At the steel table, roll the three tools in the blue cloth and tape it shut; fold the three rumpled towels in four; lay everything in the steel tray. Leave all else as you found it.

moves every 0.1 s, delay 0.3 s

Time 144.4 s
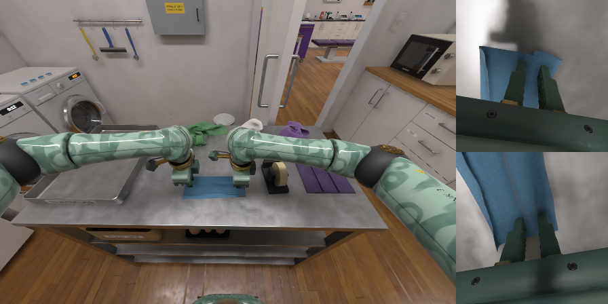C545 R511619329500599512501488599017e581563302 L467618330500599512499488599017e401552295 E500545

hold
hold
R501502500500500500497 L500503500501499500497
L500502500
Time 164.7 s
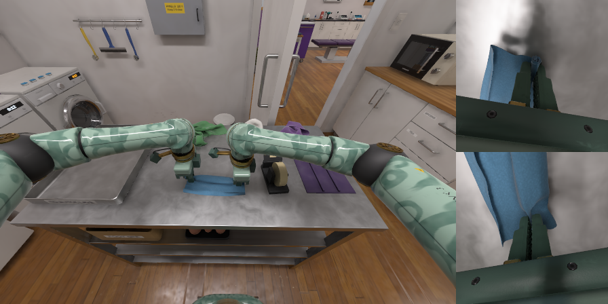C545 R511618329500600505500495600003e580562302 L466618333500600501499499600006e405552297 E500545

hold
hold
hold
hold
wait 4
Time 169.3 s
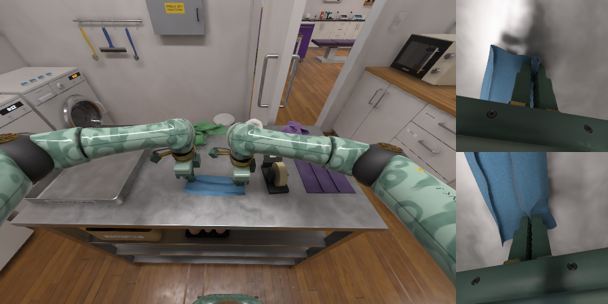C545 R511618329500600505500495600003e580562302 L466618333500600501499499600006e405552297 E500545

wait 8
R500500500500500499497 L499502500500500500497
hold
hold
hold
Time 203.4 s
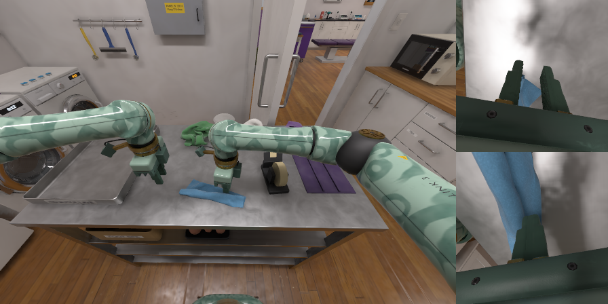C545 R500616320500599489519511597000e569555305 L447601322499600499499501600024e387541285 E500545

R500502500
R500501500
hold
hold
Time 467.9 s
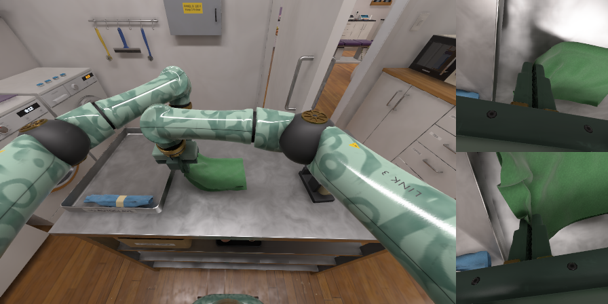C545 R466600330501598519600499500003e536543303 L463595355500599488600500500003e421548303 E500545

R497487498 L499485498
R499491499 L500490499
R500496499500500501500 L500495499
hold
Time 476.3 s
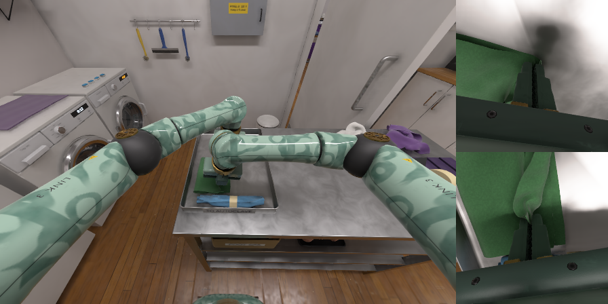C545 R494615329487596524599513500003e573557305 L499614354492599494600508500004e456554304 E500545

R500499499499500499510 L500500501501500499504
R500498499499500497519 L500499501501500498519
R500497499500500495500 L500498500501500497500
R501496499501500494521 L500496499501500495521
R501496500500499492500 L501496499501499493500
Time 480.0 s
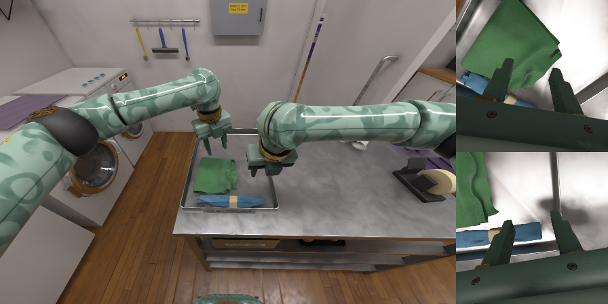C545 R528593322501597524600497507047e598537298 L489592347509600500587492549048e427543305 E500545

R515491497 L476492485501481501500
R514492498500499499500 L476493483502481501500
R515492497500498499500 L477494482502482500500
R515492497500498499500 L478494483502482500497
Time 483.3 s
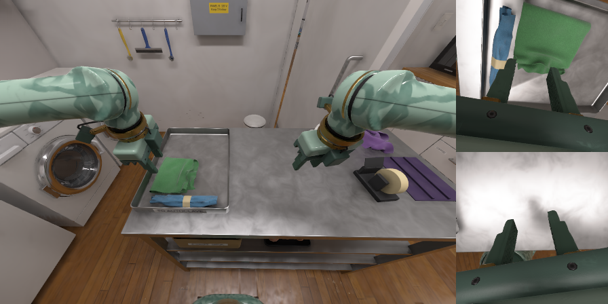C545 R553579318500597525598496517041e621533280 L451581321500598517500483598042e385527281 E500545

B499439499
L500499499 B499440500
B500441500
B500443499
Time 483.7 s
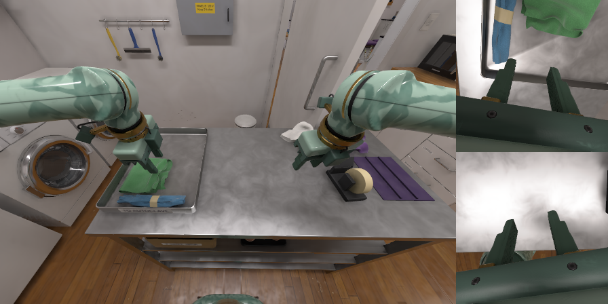C545 R553579318500597525598496517041e621533280 L451581321500598518500482598042e385527281 E500545

B499447499
B499450500
B500454500
B500457500
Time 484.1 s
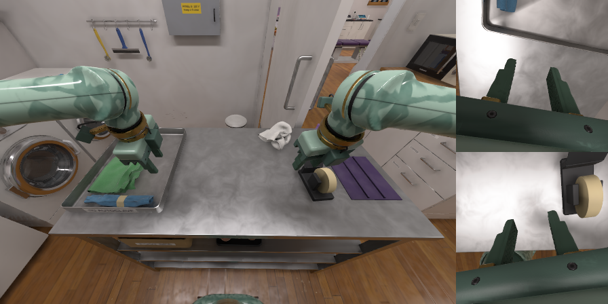C545 R553579318500597525598496517041e621533280 L451581321500598518500482598042e385527281 E500545

B500463499
B500468499
B499474500
B499480500
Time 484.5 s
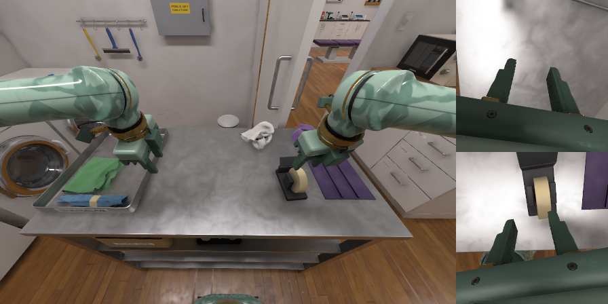C545 R553579318500597525598496517041e621533280 L451581321500598518500482598042e385527281 E500545

B500486500
B500492500
hold
hold
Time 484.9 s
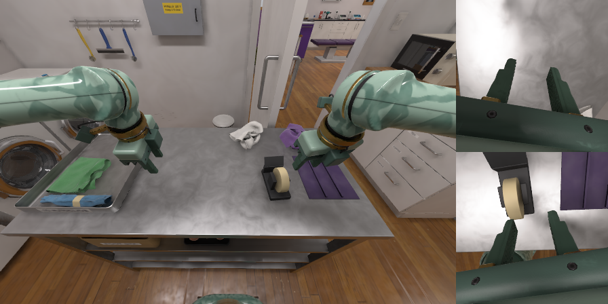C545 R553579318500597525598496517041e621533280 L451581321500598518500482598042e385527282 E500545

hold
hold
hold
hold
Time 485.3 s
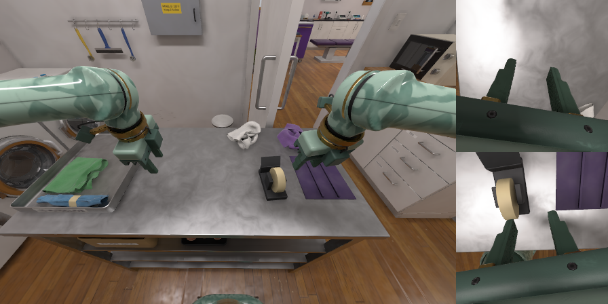C545 R553579318500597525598496517041e621533280 L451581321500598518500482598042e385527282 E500545

hold
R500500501500498499500 L501500501
R499500502500496499497 L502501502500499499500
R498499504500492498500 L504502504501497498500
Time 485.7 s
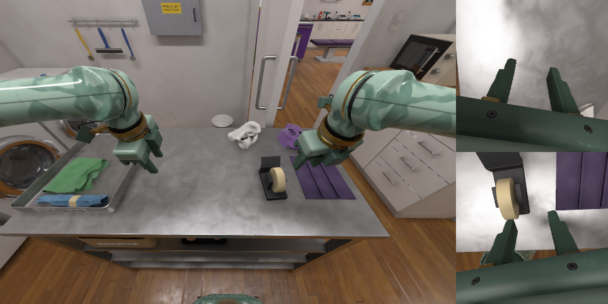C545 R553579318500597525598496517041e621533280 L451581321500598518500482598042e385527281 E500545

R498499506501488497500 L505502507501496497497
R498500508501485496500 L506503509501495496500
R497500510501483495500 L508504510501494496500
R496499510501483495500 L508504509501494496500
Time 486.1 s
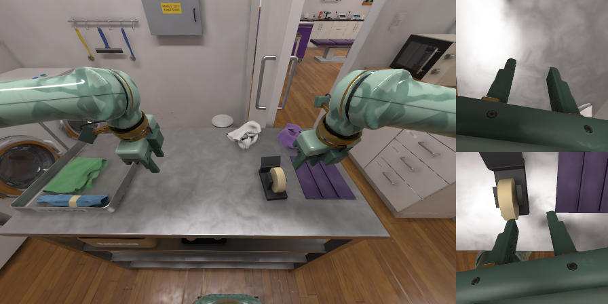C545 R553579319500597525597494524038e620533281 L452582322501598518497482598042e386527282 E500545

R496499509501483495497 L508503510501495496500
R497499509501482495500 L508503510502495496500
R497499510501482495500 L508504510502494496500
R497500509501483495500 L508504510501494496500
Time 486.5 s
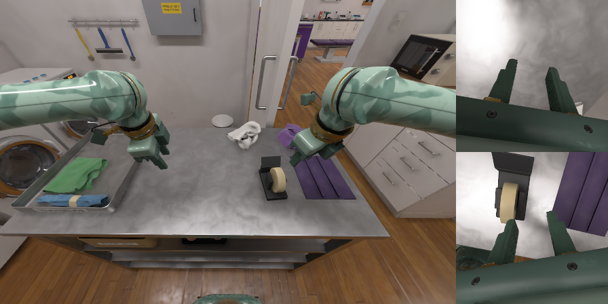C545 R551579324501597526587487547038e618534283 L455584326505598519488481598039e387529284 E500545

R497500510501483495500 L508504510501494495500
R496499510501482495500 L508504510501495495500
R496499509501482495497 L508504510502495496500
R497500509501483495500 L508503510502494496500
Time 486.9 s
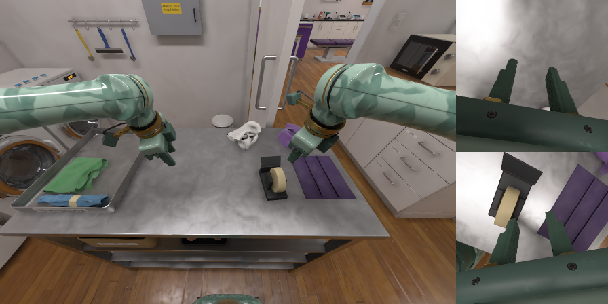C545 R550579328501596527570480568035e616536286 L458585331509597522478481596039e389531286 E500545

R497500510501483495500 L508503510501494496500
R496499510501483495500 L507504510501494496500
R497499510501483495500 L507504510501495496500
R497499509501482495500 L508504510501495495500
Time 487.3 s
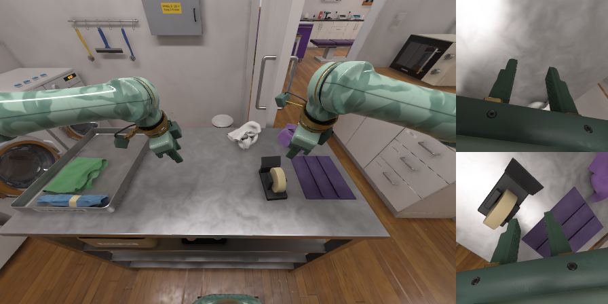C545 R549579332501596528547475584032e614538288 L462587336514596525469480593039e391533288 E500545

R497500509501482496497 L508503510502494496497
R496500510501483496500 L508503510502494496500
R496499510502483495500 L508504510501494496500
R496500509502483494500 L509504511501495496500
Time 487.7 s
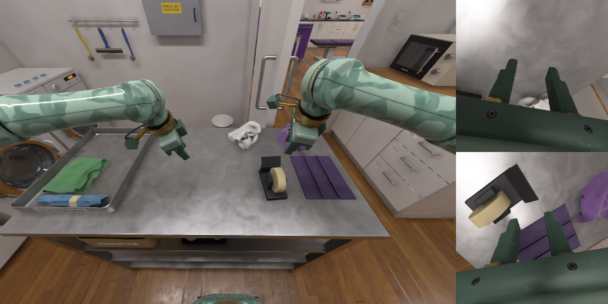C545 R547579337501596529521471594032e611540290 L465589341518595527460482590039e393535290 E500545

R497502510501483495500e492510505 L510503511501495496500
R497503511501483495500e492512505 L510502510501495496500
R497504510501483494500 L511503510501495496500
R496504510501482494500 L512503510501495496500
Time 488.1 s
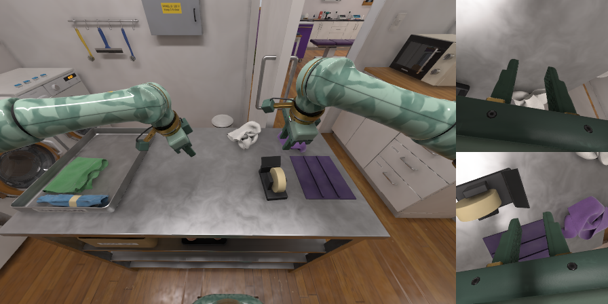C545 R545580341500595531493469595029e608543292 L469591346521593530451483586036e396537292 E500545

R496504511501483494500 L512502510502495496500
R497505511501483494500 L512502511501494496500
R497505511501483494500 L512503511501495496500
R497504511501483495500 L512503511501495496500
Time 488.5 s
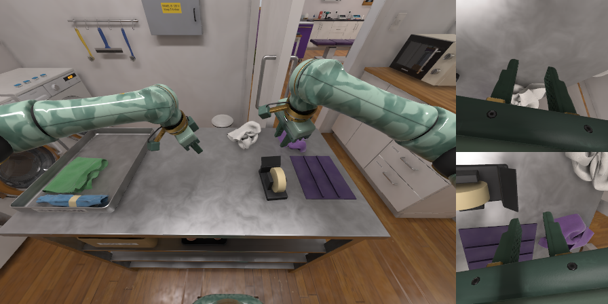C545 R544581346500595531465471589029e605547294 L474592350524591533444485581036e400539295 E500545

R496504511501483495500 L512502510501495496500
R497505510501483494500 L512502510501495496500
R497505511501483494497 L511503511501495496500
R496504511501483494500 L511503510501495496500
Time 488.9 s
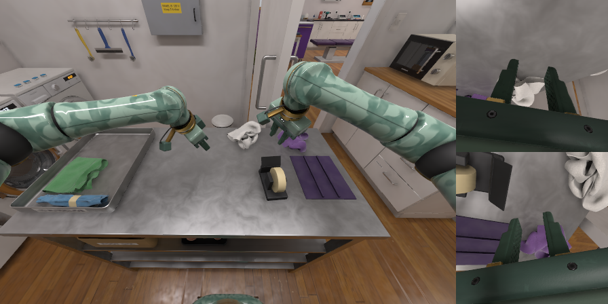C545 R542584351500595532440475576029e601551296 L479594356526590536436488576036e404541297 E500545

R496504511501482494497 L512502510501495496500
R497505510501482494500 L512502511501494496500
R497505511502483494500 L512503511501494496500
R496504511501483495500 L511503510502495496500
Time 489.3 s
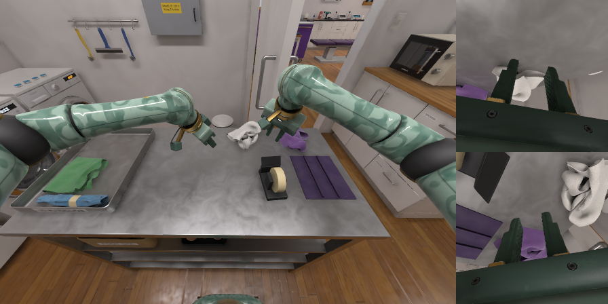C545 R541586356501595532421481558026e597554297 L484595361529588539430491571036e409544299 E500545

R496504511501483495500 L511502510502495496500
R496504511501483494500 L512502511501495496500
R497504510501483494500 L512502510501495496500
R497504509501485495500 L510502509501496497500
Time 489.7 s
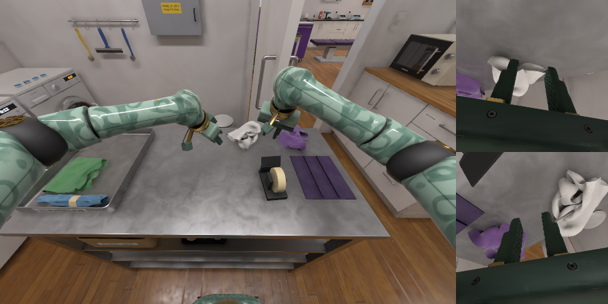C545 R540589361500594533407488534026e593556299 L489597366530585543424494565036e414546301 E500545

R497503508501487496500 L509501508501496497500
R498501506501491497500 L506501505
R499501503501495498500 L504501503500498499500
R500500501501498499500 L502500501500499499500
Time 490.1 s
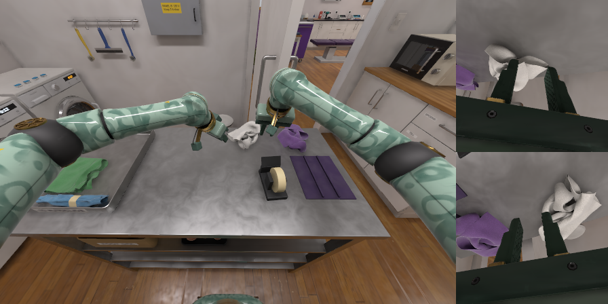C545 R538591366500594533400497509026e589558300 L494598371532583546419498559036e419548303 E500545

hold
hold
hold
hold
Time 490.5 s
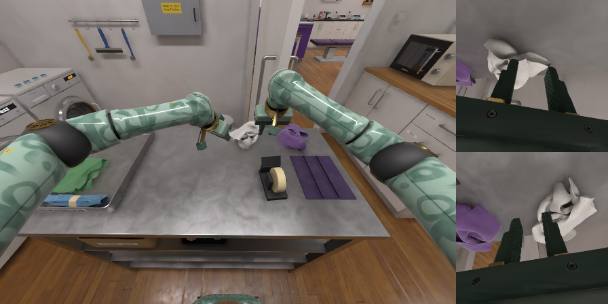C545 R538592368500594534400500499026e588559300 L496598372532582547417500556036e421549303 E500545

hold
R501499499
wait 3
L499499500501502500500
R499500499 L499500500503504501500
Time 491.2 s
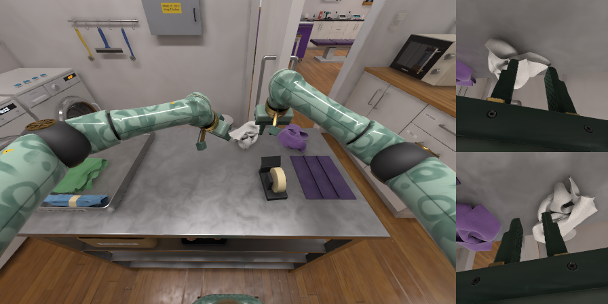C545 R538592368500594534400500499026e588559300 L496598372532582547418500557036e421549303 E500545

R497501499501499501500 L498500500504507502500
R496502499501499502500 L497500500505511503496
R496502500501500502500 L497500501507513503500e492501497
R495503500501500502497 L497501501508515503494
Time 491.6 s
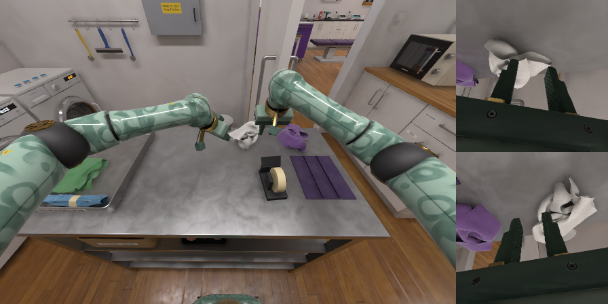C545 R537592368499594534400500499026e588559300 L496599372534581548420497560036e420549303 E500545

R494503499501499502500 L497501500508516504500
R494503499501499503500 L496501500508516504500
R495503499501500503500 L497501501508516504500
R495503499501500502500 L497501501509516504496
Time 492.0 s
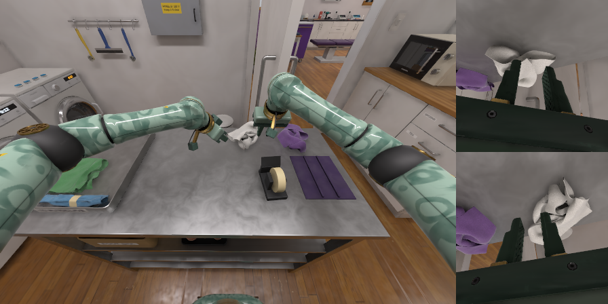C545 R535594368496593536400497498023e588560300 L495599373539578549435486575030e417550302 E500545

R495502500501499502500 L497500500509516503500
R494503500501499502500 L497501499508516503500
R495503499501500503500 L496501500508515504500
R495503499501500503500 L497501501508515504496
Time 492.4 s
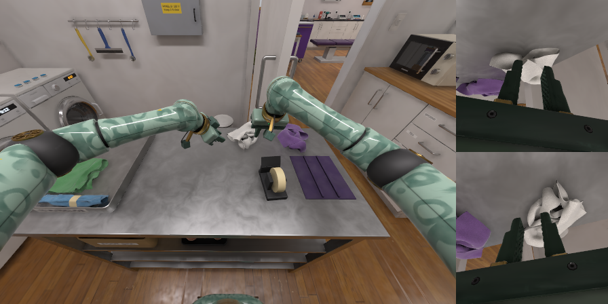C545 R533595368492593537400493498023e588562299 L493600374546575548456472586026e414553301 E500545

R495504499501499502500 L500502501509515505500
R494504499501499502500 L502504502510514505500
R495505500501500502500 L504505503511513505500
R495506500501500502500 L506506504512513506500
